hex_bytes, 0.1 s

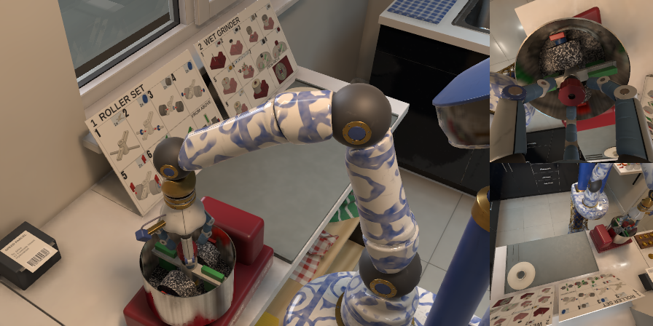R -110 879 700, 3 100 1, -20 0 98, 55, tips 0 -36 147, 31 18 147, -31 18 147. Base. Camera 1961, 1 67 74, 100 -1 0

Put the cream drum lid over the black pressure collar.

7FE80079B8008008009BB800800800800800800800800800800800800
